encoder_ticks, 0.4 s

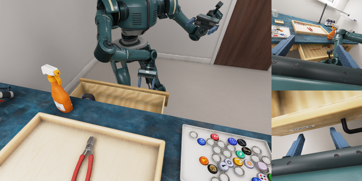R joints 73 26 -112 117 -139 101 145, 383 -153 48, 41 -41 -82, -71 -71 0, 68. L joints 29 41 -11 120 -75 56 -27, 444 109 385, 30 -95 -7, -94 -31 11, 110. Torso joints 315. Camera 973 -559 643, -66 38 -64, 50 87 0
2881,2347,770,3380,468,3194,3698,68,2378,2517,1928,3411,1200,2681,1744,110,315

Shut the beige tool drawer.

2883,2354,770,3379,466,3188,3692,68,2378,2517,1928,3411,1200,2681,1744,110,315
